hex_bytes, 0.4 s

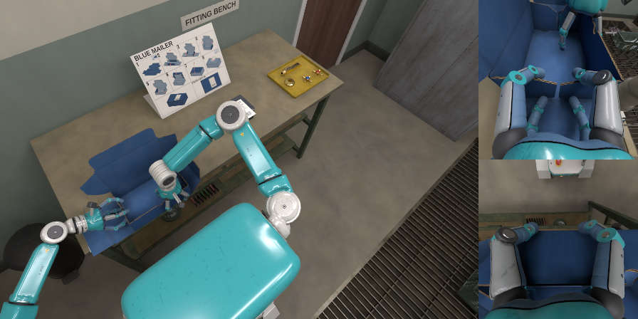R -229 967 406, -2 100 3, -99 -3 12, 82, tips 0 -46 123, 47 0 123, 0 50 123, -47 0 123. L -403 937 336, 72 46 52, 66 -68 -32, 57, tips 0 36 123, 35 0 123, 0 -35 123, -36 0 124. Base. Camera 1820, 3 85 52, 100 -3 0

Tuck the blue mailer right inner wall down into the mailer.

8008008008008008007708007FC80E7FE80080F8007E48028008008007F67E287F83C84B8AC8B88008008008118007F78008147EF8118007F1800800800
